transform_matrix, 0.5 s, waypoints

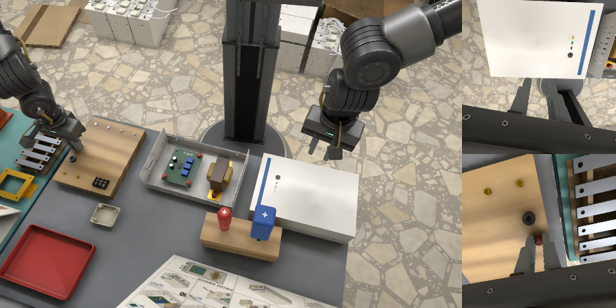R 439 -463 44, 0 0 -100, -16 -99 0, 13. L 459 206 193, 0 0 -100, -32 -95 0, 26. Base. Camera 844 47 794, -50 -6 -86, -13 99 0
right matrix: 0.988 -0.157 0.001 0.439 -0.157 -0.988 0.002 -0.463 0.001 -0.002 -1.000 0.044; gripper: 0.013
left matrix: 0.946 -0.325 -0.003 0.459 -0.325 -0.946 -0.001 0.206 -0.003 0.002 -1.000 0.193; gripper: 0.026
base: 0.000 0.000 0.000

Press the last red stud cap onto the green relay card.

right matrix: 0.988 -0.156 0.002 0.438 -0.156 -0.988 0.002 -0.460 0.002 -0.002 -1.000 0.074; gripper: 0.000
